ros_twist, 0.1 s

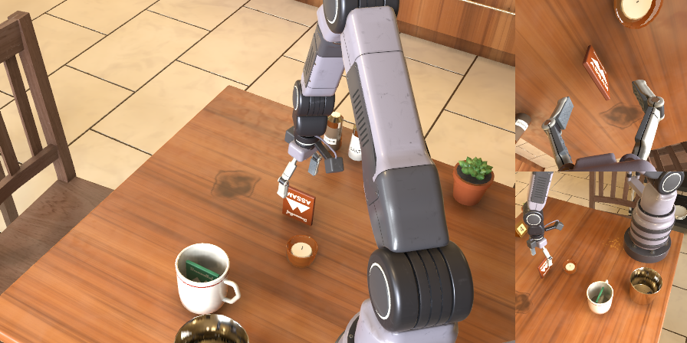R 449 -17 100, 9 3 -100, -52 86 -2, 72. Camera -449 335 972, 72 -22 -66, -26 -96 4

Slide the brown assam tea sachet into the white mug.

twist: {linear: {x: 0.002, y: 0.003, z: -0.015}, angular: {x: -0.12, y: 0.26, z: 0.54}}
gripper: {position: 0.072}
